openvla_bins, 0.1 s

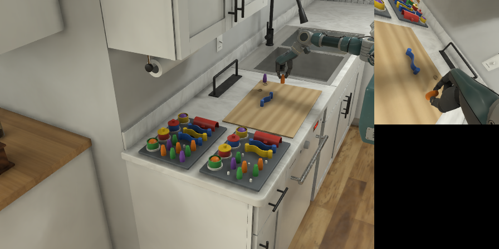R 496 -252 2028, 5 85 53, -100 3 4, 5, tips 15 32 124, 15 60 126, 6 44 69, -10 40 61, -21 40 55. Base. Camera 955, -5 -85 -52

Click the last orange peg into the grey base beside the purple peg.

120 130 111 128 127 127 0 128 128 128 128 128 128 128 128 128 128 128 128 128 128 128 128 128 128
